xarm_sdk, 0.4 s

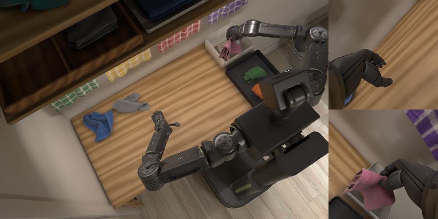R 580 -234 1030, 0 0 -100, 99 13 0, 0, tips 12 36 103, 20 48 106, 3 48 106, -11 42 103, -24 42 92. L 430 330 906, 7 -2 -100, -98 17 -7, 42, tips 13 -12 105, 18 -66 105, 3 -67 105, -10 -68 102, -23 -69 92. Base. Camera -59 452 2288, 36 -11 -93, -52 -85 -10
right.set_servo_cartesian([579.8, -233.5, 1030.4, 179.9, -0.1, 97.7])
right.set_gripper_position(0)
right.move_thumb(11.5, 35.7, 102.8)
right.move_index(19.8, 48.2, 105.9)
right.move_middle(3.1, 48.4, 106.0)
right.move_ring(-10.5, 42.3, 103.0)
right.move_little(-23.7, 42.1, 91.7)
left.set_servo_cartesian([430.0, 330.1, 906.3, -175.7, -0.3, -100.1])
left.set_gripper_position(439)
left.move_thumb(12.6, -12.4, 104.6)
left.move_index(17.7, -66.4, 105.4)
left.move_middle(3.5, -66.8, 105.5)
left.move_ring(-10.5, -67.6, 102.4)
left.move_little(-22.8, -68.9, 92.0)
base.move(0.0, 0.0, 0.0)

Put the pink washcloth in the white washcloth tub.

right.set_servo_cartesian([595.1, -281.4, 1016.6, 180.1, 0.2, 90.8])
right.move_thumb(17.6, 62.9, 87.0)
right.move_index(16.3, 28.5, 96.6)
right.move_middle(3.8, 36.6, 100.0)
right.move_ring(-10.1, 40.2, 102.0)
right.move_little(-23.5, 43.0, 91.7)
left.set_servo_cartesian([429.9, 330.1, 906.3, -175.7, -0.3, -100.1])
left.move_thumb(12.7, -12.1, 104.7)
left.move_index(17.8, -66.2, 105.4)
left.move_middle(3.4, -66.6, 105.4)
left.move_ring(-10.5, -67.5, 102.4)
left.move_little(-22.7, -68.9, 92.0)
